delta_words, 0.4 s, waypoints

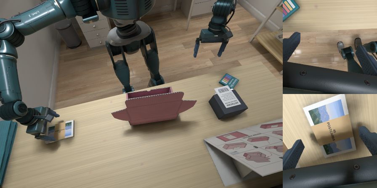R -469 631 199, 8 100 1, 15 0 -99, 109. L 301 524 528, -1 98 -21, -100 0 2, 110. Base. Camera 697, -6 86 50, 100 7 0

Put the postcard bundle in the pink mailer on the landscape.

R left 1 down 24 near 2 ccw 4 close 4 L right 0 B500500500
